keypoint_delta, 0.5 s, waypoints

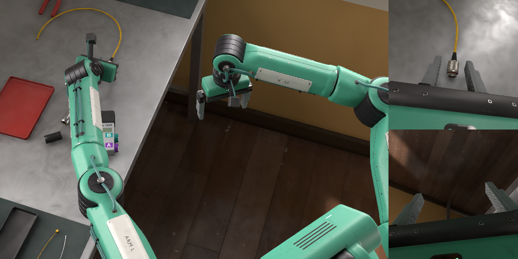R 122 1223 921, 0 100 0, -94 0 -33, 110. L -205 1319 1152, 20 61 77, 96 4 -28, 42. Camera 1345, 3 82 57, 100 -4 0

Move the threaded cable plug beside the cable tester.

R500500500500500500500500500 L500506502496500501505500499
